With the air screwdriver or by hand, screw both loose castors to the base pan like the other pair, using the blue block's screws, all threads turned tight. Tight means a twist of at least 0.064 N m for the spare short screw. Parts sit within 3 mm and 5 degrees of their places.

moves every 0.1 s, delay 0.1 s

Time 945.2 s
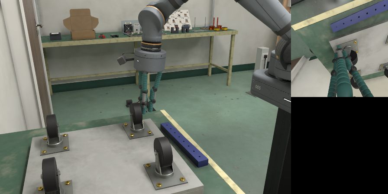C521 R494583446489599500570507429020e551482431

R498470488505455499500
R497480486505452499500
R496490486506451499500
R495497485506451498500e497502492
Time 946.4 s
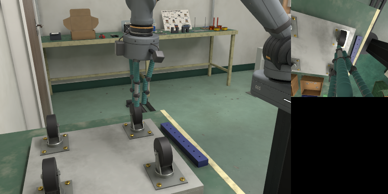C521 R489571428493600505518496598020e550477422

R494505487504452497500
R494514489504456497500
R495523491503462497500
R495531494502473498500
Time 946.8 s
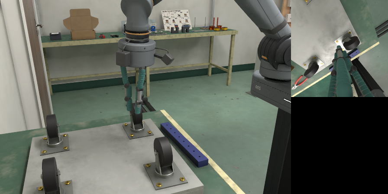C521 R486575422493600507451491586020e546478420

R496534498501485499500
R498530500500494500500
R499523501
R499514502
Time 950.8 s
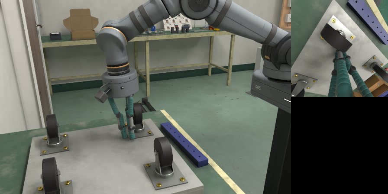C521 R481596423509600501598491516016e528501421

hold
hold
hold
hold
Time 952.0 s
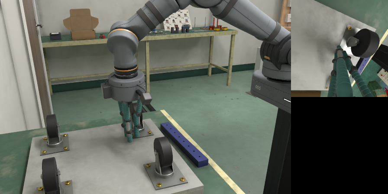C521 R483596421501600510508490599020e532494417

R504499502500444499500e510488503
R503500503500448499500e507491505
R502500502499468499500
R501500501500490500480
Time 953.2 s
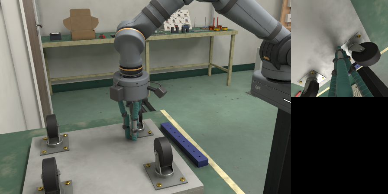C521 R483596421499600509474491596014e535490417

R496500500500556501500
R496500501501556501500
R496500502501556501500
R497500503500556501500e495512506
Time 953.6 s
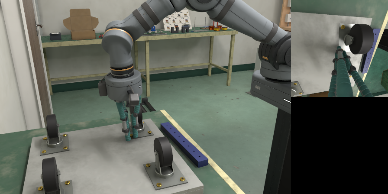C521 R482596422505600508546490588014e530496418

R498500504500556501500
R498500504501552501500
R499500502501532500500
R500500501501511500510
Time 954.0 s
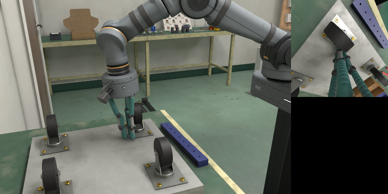C521 R481596423510600501597490520014e528500421

R500500500501502500505
hold
hold
hold
hold
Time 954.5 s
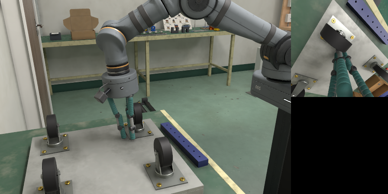C521 R481596423510600502598490516019e528500421

R500500498500476501500
R500500496499452500500
R502500495500443500500
R503500497500443500500
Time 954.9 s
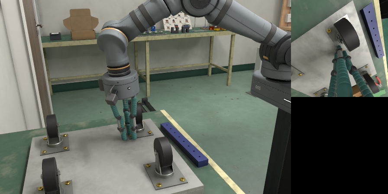C521 R481596422508600505581490558019e529499419

R505499497500443500500e510489493
R505499498500444500500e511491494
R505500499500444500500
R504500501500444500500
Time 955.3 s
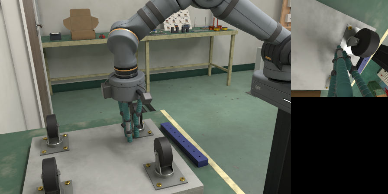C521 R483596421500600510508490599019e533494416

R504500503500443499500
R503500503500447499500
R502500501500468500500
R501500500500490500480
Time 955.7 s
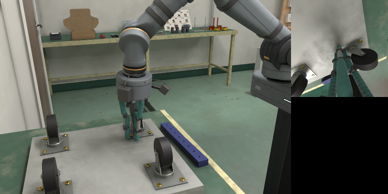C521 R484596422494600507435490575019e536488418

R500500500500500499500
R500500500500503499500
hold
R500500500500506500500
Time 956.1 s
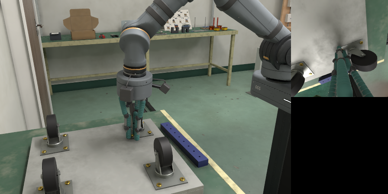C521 R484596422494600507433491574015e537488418

R498500499500525500500
R497500499500545500500
R496500499500554501500
R496500500500556501500
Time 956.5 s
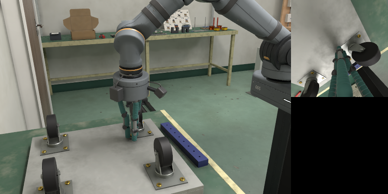C521 R483596421499600509474491596014e535490417

R496500501500556501500
R496500501500556501500
R496500502501556501500e494514503
R497500503501556501500
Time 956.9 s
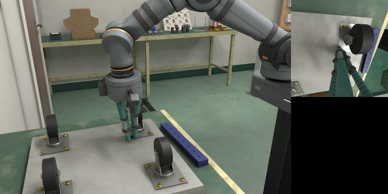C521 R482596422506600507555490583014e530496418

R497500504501556501500
R498500504501552501500
R499500502501532501500
R500500501501511501510
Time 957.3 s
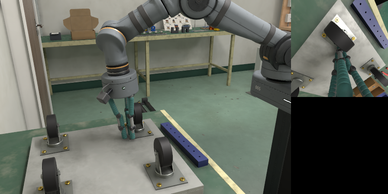C521 R481596423510600501597490520014e528500421

R500500500501502500505
R500500500500500500500
hold
hold
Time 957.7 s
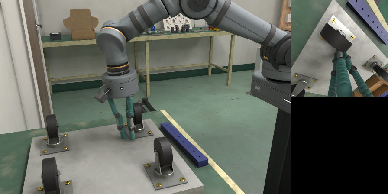C521 R481596423509600501598491516019e528500421

hold
R500500498500476500500
R500500496500452500500
R502500495500444500500
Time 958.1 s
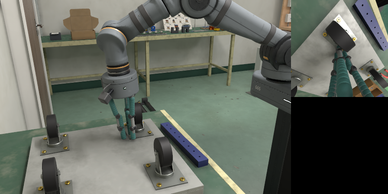C521 R481596423509600503591491540019e528500421

R503500496500444500500
R504499498500443500500
R505499499500443500500e511488495
R505500500500444500500e512489497
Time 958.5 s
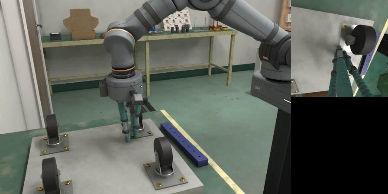C521 R482596421503600509529491595019e531495417

R505500500500444500500e512489499
R504500502500443499500
R503500503500447499500
R502500502500468500500
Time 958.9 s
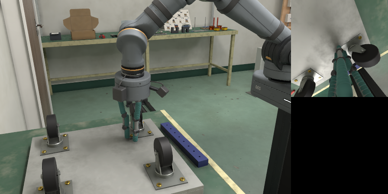C521 R484596422495600508447490584019e536490417

R501500500500490500481
R500500500500500500500
R500500500500502499500
R500500500500503499500
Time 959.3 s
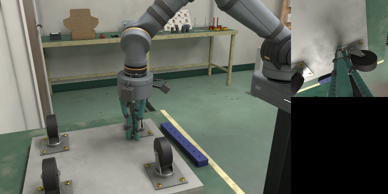C521 R484596422493600507433490573016e537488418

R499500500500507500500
R498500499500525500500
R497500498500545500500
R496500499500554501500
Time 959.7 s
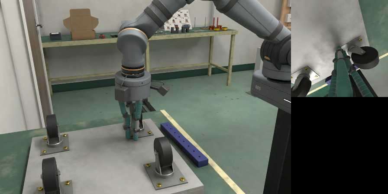C521 R484596422497600509455491589014e536489417

R496500499500556501500
R496500501500556501500
R496500501500556501500
R496500502500556501500
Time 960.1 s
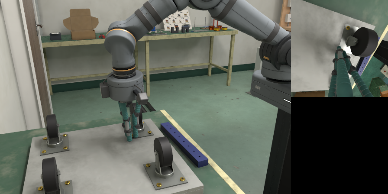C521 R482596422504600509537490593014e532495417

R496500503501555501500
R497500504501556501500e497511506
R498500504501552501500
R499500502501532501500
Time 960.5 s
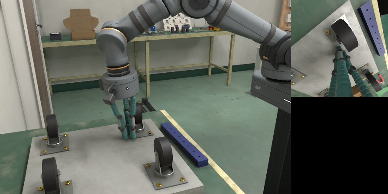C521 R481596423510600503593490535014e528500420

R499500501501511501510
R499500500501502500505
R499500500500500500500
hold
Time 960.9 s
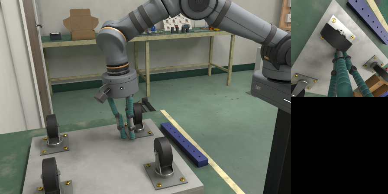C521 R480596423510600502598490516019e528501421

hold
hold
hold
R501500498500476500500
R501500496500452500500
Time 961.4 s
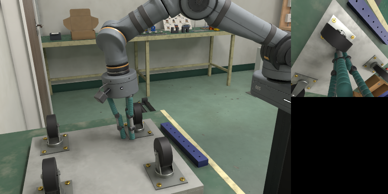C521 R480596423509600501598491516019e528501421

R502500495500444500500
R503500496500444500500
R505500498500443500500
R505499498500443500500
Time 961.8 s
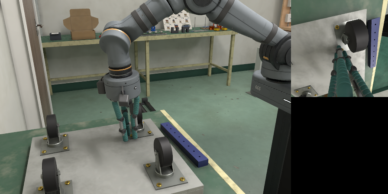C521 R481596422506600507566491574019e530497418

R505499499500443500500e511489497
R505500501500444499500e510489500
R505500502500444499500e508489503
R503500503500447500500
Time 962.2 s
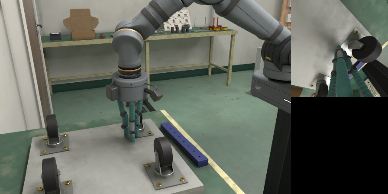C521 R483596421498600510486490599019e535491417

R502500502500468500500
R501500500500490499481
R500500500500500499500
R500500500500502500500
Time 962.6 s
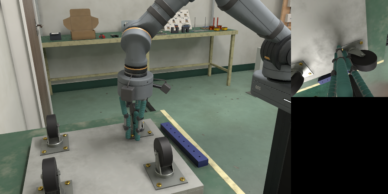C521 R484596422493600507432490573018e537488418

R500500500500503500500
R500500500500507500500
R498500499500525500500
R497500499500545500500
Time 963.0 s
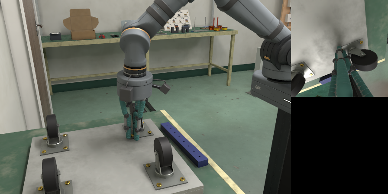C521 R484596422494600508436490577015e537488418

R496500499500554500500
R496500500500556501500
R496500501500556501500
R496500502500556501500
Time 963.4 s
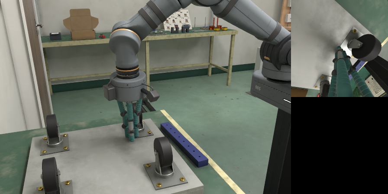C521 R483596421501600510506490599014e533493417

R496500503500556501500
R497500503501556501500
R497500504501556501500e496511506
R498500504501552501500e498509506
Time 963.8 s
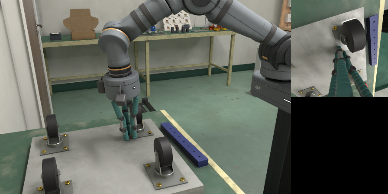C521 R481596422508600506578490562014e529498419

R499500503501532501500e500506503
R500500501501511500510
R500500500500502500505
hold
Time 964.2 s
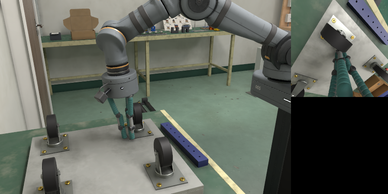C521 R481596423510600501598490516016e528501421

hold
R500500500
hold
hold
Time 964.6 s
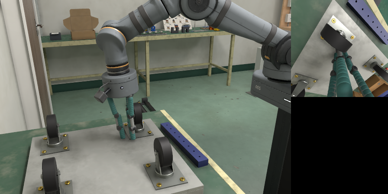C521 R481596423510600501598490516023e528501421

hold
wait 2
R500500498500476500500
R501500496500452501500
R502500495500444501500
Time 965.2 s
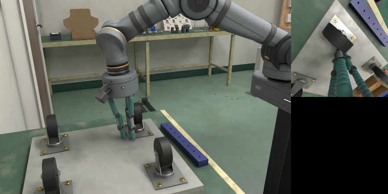C521 R481596423509600502595490530019e528500420

R503500496500443500500
R504500498500443500500
R504500499500443500500
R505500499500444500500
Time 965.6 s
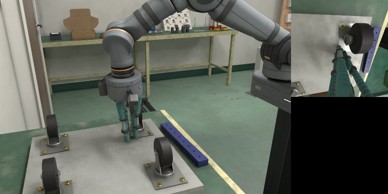C521 R482596421503600509539491592019e532495417

R505500500500444499500
R504500502500444499500
R503500504500448500500e508491505
R502500502500467500500
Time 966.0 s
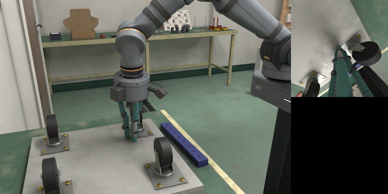C521 R484596421496600509456490589019e535489417

R501500500500489499481
R499500500500500499500
R500500500500503500500
hold
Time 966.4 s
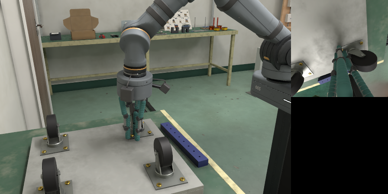C521 R484596422494600507433491573019e537488418

R500500500500506500500
R498500499500525500500
R496500498500545500500
R496500499500554500500
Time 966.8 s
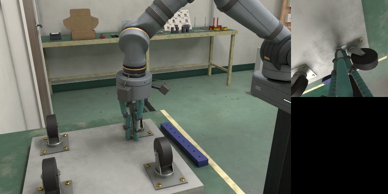C521 R484596422495600508447490584016e536489418

R496500498500556501500
R496500498500556501500
R496500498499555501500
R495500500500555501500
